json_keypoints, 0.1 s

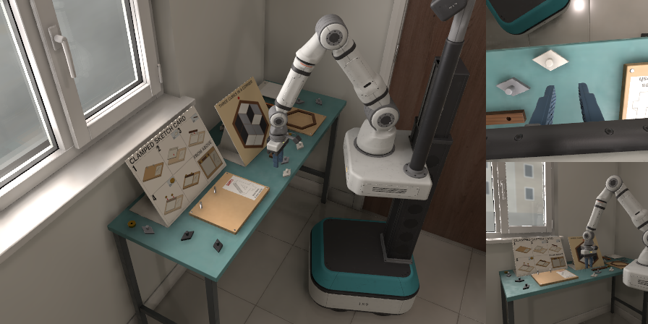R 447 67 74, -4 1 -100, 38 92 0, 30. Base. Camera 413 1506 1231, 10 -77 -63, -99 -12 -1
{"arm": {"points": [452.1, 65.6, 193.6, 437.6, 44.0, 73.8, 456.7, 90.2, 73.6]}, "base": [0.0, 0.0, 0.000]}

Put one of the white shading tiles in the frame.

{"arm": {"points": [426.8, 55.3, 194.1, 407.9, 35.3, 74.6, 427.0, 81.5, 74.3]}}
